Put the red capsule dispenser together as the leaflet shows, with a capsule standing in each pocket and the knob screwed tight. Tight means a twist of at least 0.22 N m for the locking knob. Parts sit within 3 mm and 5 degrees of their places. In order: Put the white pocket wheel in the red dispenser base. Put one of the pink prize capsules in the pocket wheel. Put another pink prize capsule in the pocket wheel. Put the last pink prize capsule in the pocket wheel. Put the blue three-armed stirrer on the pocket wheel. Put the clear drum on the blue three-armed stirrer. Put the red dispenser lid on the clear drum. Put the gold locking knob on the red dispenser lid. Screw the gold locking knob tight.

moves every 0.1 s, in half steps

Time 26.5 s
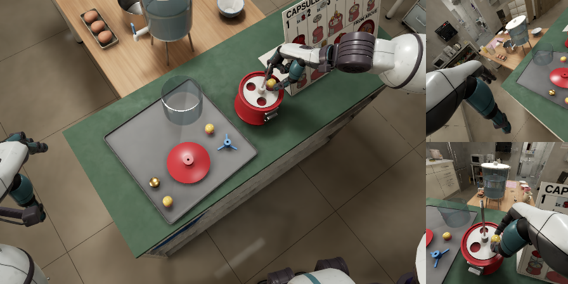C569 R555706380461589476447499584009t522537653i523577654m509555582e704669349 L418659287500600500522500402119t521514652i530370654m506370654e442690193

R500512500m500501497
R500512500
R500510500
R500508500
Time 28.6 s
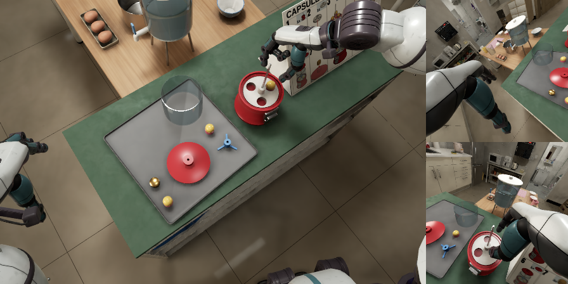C569 R550685377479596480429499570029t521524653i522592655m508554591e695655352 L418659287500600500522500402119t521514652i530370654m506370654e442689193

R438454459517472485500e423450512 Le499500502
R428482453517470485500e417456510
R426502452519470486500e415470509
R428518453520472487500
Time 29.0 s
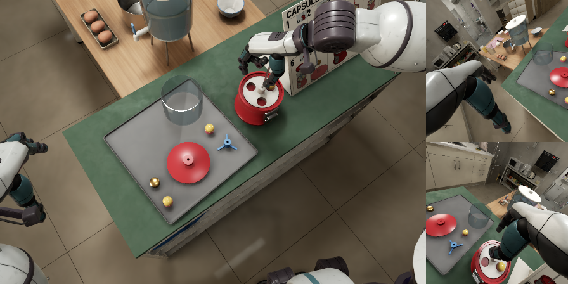C569 R536682367493599490415499553030t521523653i522592655m508554593e678647354 L418659287500600500522500402119t521514652i530370654m506370654e442690193

R431526455521472490500
R435542457521470490500
R435548460521470490500e427502502
R437556461522472493500e432508501
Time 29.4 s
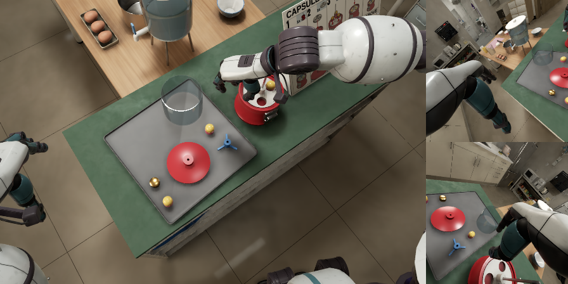C569 R522691359502600506405500533030t521523653i522592655m508554593e661646355 L418659287500600500522500402119t521514652i530370654m506370654e442690193

R439564462522472495500e438512500
R444580465522472495500
R449586469519474496500
R462592477513482499500e463542502
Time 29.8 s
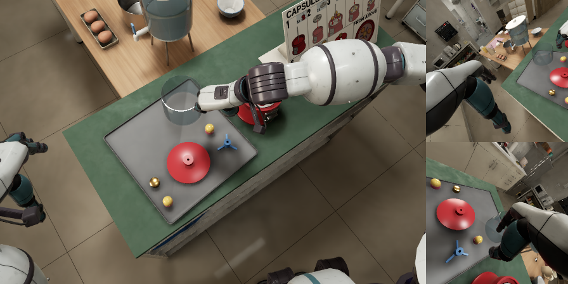C569 R510709352504598521401501513030t521523653i522592655m508554593e648651355 L418659287500600500522500402119t521514652i530370654m506370654e442690193

R476588486509488501500e477540502
R488572492
R496550495
R501528498
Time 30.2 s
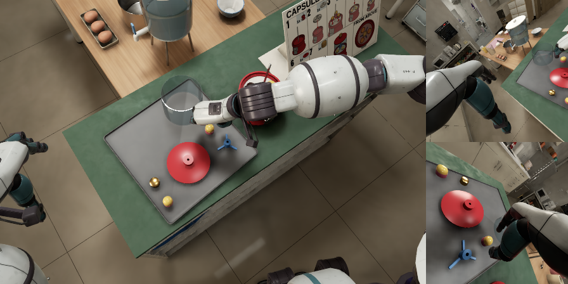C569 R507723351503597524400500510030t521523653i522592655m508554593e644659355 L418659287500600500522500402119t521514652i530370654m506370654e442690193

hold
hold
R500500500
R500502500t500502500i500498500
R497512501t500505500i501494500
